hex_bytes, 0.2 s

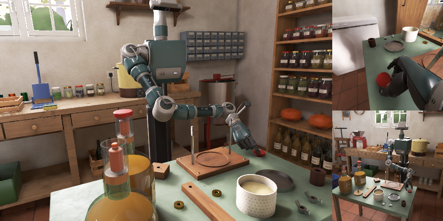R 395 419 926, 60 79 -14, -23 -1 -97, 41, tips 15 8 124, 15 86 125, 6 43 74, -10 41 66, -21 39 59. Base. Camera 455, -1 24 97, 100 4 0

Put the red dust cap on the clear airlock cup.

7E27F889F8008008009558018128008007EA800800800800800800800800800800800800800
